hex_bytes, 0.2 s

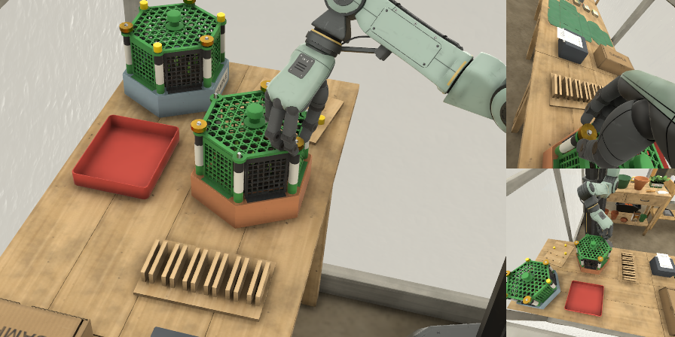R 101 852 1035, 0 100 -2, -71 -1 -70, 21, tips 19 37 148, 31 77 149, 8 77 149, -13 48 76. Camera 1038, 2 67 75, 100 -3 0

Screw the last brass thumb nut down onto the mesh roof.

8028067F77F97E2C18F4C8018307E67F97DC7F28017E37EE8008017D9
